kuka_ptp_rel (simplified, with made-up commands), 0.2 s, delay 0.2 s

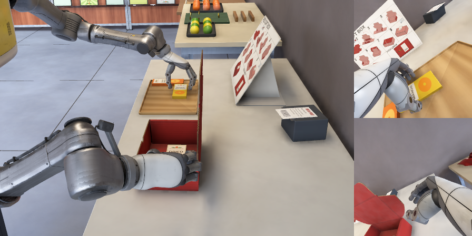R joints 7 12 18 113 63 -69 33, 607 -265 181, 19 91 -38, 98 -21 -1, 26, tips 15 30 134, 25 71 135, 6 72 135, -11 73 131. L joints 4 58 -17 94 46 -46 19, 574 553 36, 0 0 -100, -100 0 0, 68, tips 12 -9 134, 25 -93 135, 6 -93 135, -11 -93 131. Torso joints 810. Base. Camera 653 -1010 627, -6 90 -43, 100 5 -3

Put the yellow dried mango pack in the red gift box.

R: GRIP(26.0)
L: PTP_REL {A1 0.05, A2 -0.06, A3 -0.06, A4 -0.11, A5 -0.02, A6 0.05, A7 -0.03}
L: GRIP(65.4)
L: SET_thumb({thumb_x -0.2, thumb_y 3.9, thumb_z 0.0})
L: SET_index({index_x 0.5, index_y -1.3, index_z 0.0})
